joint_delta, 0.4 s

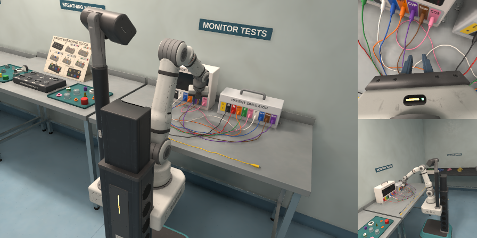R joints 4 10 114 18 35 -39, 579 6 930, 38 15 -91, 38 -93 0, 25. Torso joints 351. Base. Camera -748 -417 1557, 82 32 -47, 40 -91 7

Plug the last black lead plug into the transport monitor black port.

R397452562529495446500 B500500500
